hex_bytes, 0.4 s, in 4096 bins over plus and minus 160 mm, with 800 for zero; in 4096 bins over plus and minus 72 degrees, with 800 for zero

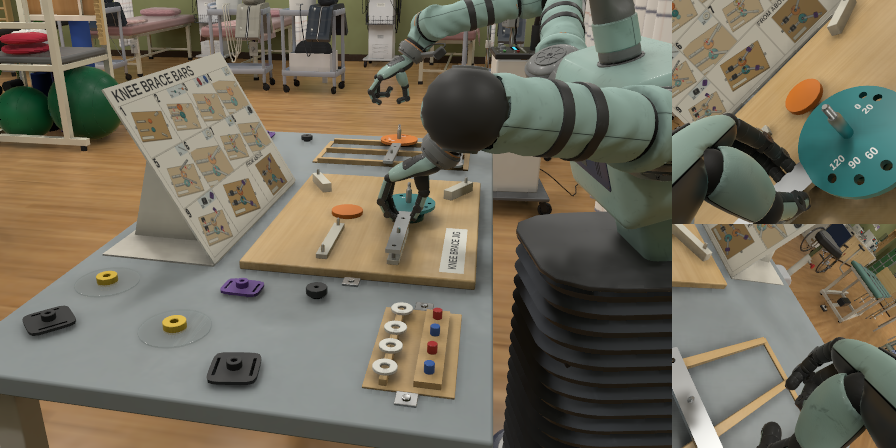R 121 313 1517, 0 100 0, -99 0 -16, 21, tips 13 16 90, 14 63 92, 5 37 63. L 110 387 1007, 1 100 7, 98 1 -22, 16, tips 12 -26 104, 17 -55 105, 3 -55 105. Base. Camera 432, 0 37 93, 100 1 0

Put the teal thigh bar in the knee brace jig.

800800800800800800BD38008008008008008008008008007FB80385C800800800FA3800800800800800800800800800800800800
